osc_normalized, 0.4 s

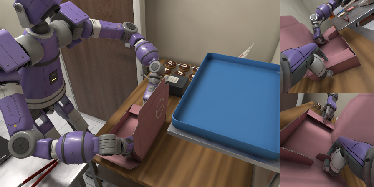R 512 -71 16, 4 9 -99, 29 95 10, 0, tips 17 34 108, 20 47 106, 6 46 61, -10 43 56. L 464 180 52, 4 -19 -98, -17 97 -19, 23, tips 15 -22 124, 15 -76 125, 6 -43 74, -10 -40 66. Base. Camera 847 -560 818, -39 68 -62, 88 47 -4

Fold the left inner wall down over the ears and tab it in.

[0.000, 0.000, 0.000, 0.000, 0.000, 0.000, 1.00, 0.000, 0.000, 0.000, 0.000, 0.000, 0.000, 0.000, 0.000, 0.000, 0.000, 0.000, 0.000, 0.003, -0.005, -0.031, 0.164, 0.027, 0.000, 0.52, 0.000, 0.000, 0.000, -0.001, 0.008, 0.000, 0.000, 0.000, 0.000, 0.000, 0.000, 0.000, 0.000, 0.000, 0.000]
